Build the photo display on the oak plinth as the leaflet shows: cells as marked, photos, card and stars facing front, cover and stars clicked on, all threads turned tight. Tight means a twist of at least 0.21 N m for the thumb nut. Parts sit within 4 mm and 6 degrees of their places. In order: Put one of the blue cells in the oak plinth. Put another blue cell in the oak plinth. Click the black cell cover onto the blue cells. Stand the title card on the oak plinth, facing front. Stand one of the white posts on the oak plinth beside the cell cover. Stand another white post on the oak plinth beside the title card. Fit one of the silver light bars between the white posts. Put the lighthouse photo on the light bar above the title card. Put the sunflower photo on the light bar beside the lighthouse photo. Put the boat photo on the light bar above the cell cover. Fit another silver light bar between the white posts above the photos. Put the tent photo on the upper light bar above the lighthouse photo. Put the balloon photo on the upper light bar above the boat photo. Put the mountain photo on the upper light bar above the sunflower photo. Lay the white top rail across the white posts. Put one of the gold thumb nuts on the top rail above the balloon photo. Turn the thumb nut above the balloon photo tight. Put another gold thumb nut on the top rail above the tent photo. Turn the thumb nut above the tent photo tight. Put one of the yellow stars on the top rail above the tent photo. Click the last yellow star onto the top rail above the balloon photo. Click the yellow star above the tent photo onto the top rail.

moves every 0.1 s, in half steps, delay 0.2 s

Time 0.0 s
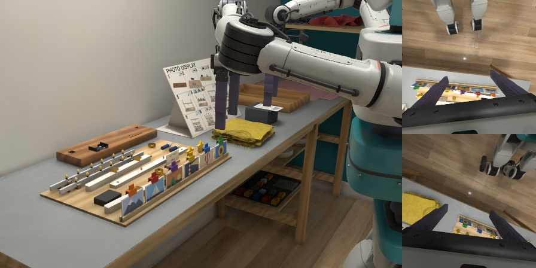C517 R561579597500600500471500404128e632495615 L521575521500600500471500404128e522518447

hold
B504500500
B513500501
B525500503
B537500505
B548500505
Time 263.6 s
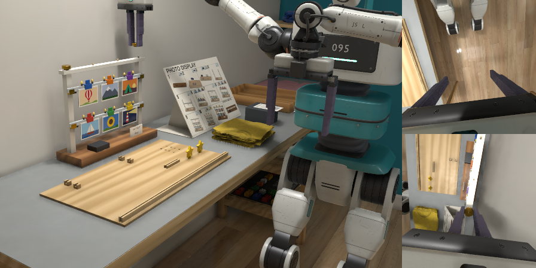C517 R445548670500600499416500554027e517497668 L564574509500600500585500447128e634518488

hold
hold
hold
hold
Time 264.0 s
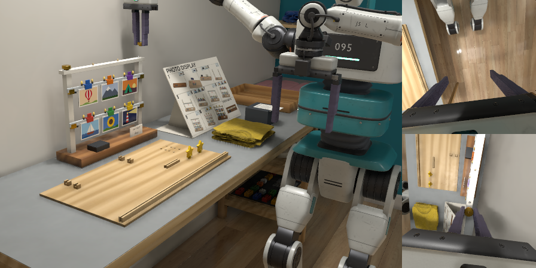C517 R447548674500600500416500554027e521497675 L566575514500600500585500447128e638518495

hold
hold
hold
R502504501
R502512504
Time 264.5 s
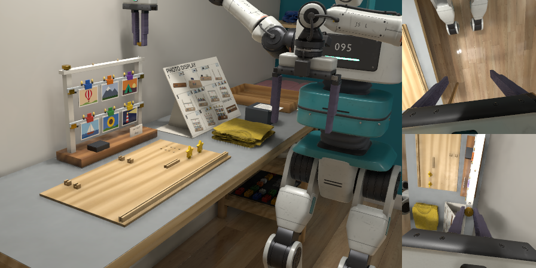C517 R447548674500600500416500554027e521497675 L566575513500600500585500447128e638518495

R502518504
R502522504
R502518504
R502510501
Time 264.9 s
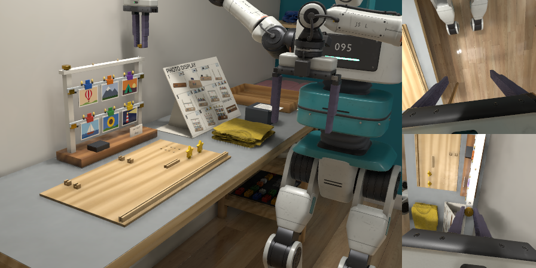C517 R448551675500600500416500554027e522498677 L566575513500600500585500447128e638518495

R500504500
hold
hold
hold
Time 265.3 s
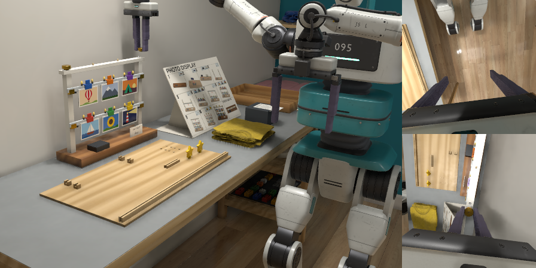C517 R448553675500600500416500554027e522499677 L566575513500600500585500447128e638518495

hold
hold
R499500497
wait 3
R499500497502502501500
R494502494
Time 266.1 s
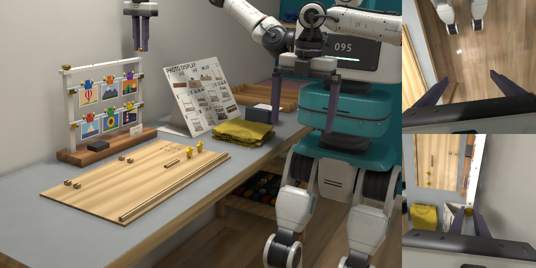C517 R448553675500600500416500554027e522499677 L566575513500600500585500447128e638518495

R492506490502500501500
R490510486
R492510487501500503500
R496512492
